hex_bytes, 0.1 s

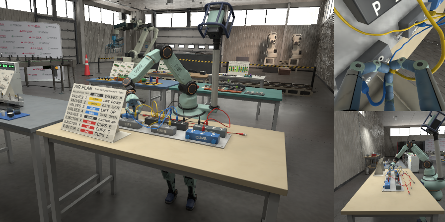R -190 420 1476, 28 69 -66, 1 -69 -72, 8, tips 0 -9 129, 13 1 133, -13 7 134. Base. Camera 510, 1 25 97, 100 -3 0

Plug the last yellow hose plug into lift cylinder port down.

80880581E8217F1821FFF800800800800800800800800800800800800
